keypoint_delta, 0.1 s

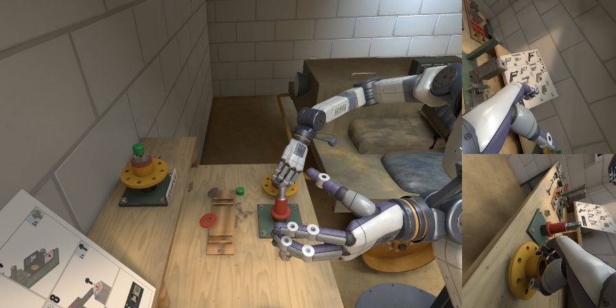R 151 613 745, -48 87 8, -15 0 -99, 46, tips 16 16 124, 21 77 125, 3 79 125, -13 74 122, -28 87 110. L 87 288 301, -84 -15 51, 53 -15 83, 96, tips 15 12 123, 21 -106 124, 4 -106 125, -13 -107 122, -28 -104 102. Base. Camera 658, -2 56 83, 100 4 0

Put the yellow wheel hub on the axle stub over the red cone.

R500496500498500485502500515t503543485i499474493m501484496r501494499l500500500 L500500500 B500500500
